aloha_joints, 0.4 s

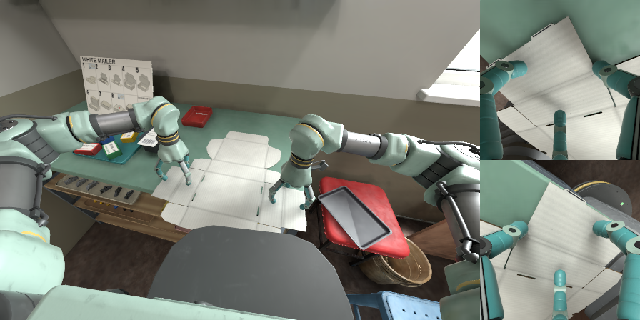R joints 83 33 -85 116 -126 114 52, 404 -117 20, -12 1 -99, -99 12 12, 89, tips 0 -52 147, 46 26 147, -46 26 147. L joints 90 51 -94 106 -122 110 12, 451 277 21, -12 1 -99, 99 -12 -12, 89, tips 0 52 147, 46 -26 146, -46 -26 146. Torso joints 255. Base. Head 7 46. Camera 105 10 491, 69 8 -72, 12 -99 0
[1.567, 0.898, -1.639, 1.859, -2.127, 1.920, 0.217, 0.63, 0.000, 0.052, 0.147, 0.046, -0.026, 0.146, -0.046, -0.026, 0.146, 1.450, 0.580, -1.489, 2.022, -2.201, 1.994, 0.901, 0.62, 0.000, -0.052, 0.147, 0.046, 0.026, 0.147, -0.046, 0.026, 0.147, 0.255, 0.000, 0.000, 0.000, 0.116, 0.805]

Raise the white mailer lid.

[1.600, 0.862, -1.517, 1.869, -2.047, 1.950, 0.388, 0.63, 0.000, 0.052, 0.146, 0.046, -0.026, 0.146, -0.046, -0.026, 0.146, 1.529, 0.631, -1.387, 1.927, -2.145, 2.046, 1.011, 0.61, 0.000, -0.050, 0.147, 0.045, 0.025, 0.147, -0.045, 0.025, 0.147, 0.255, 0.000, 0.000, 0.000, 0.116, 0.804]
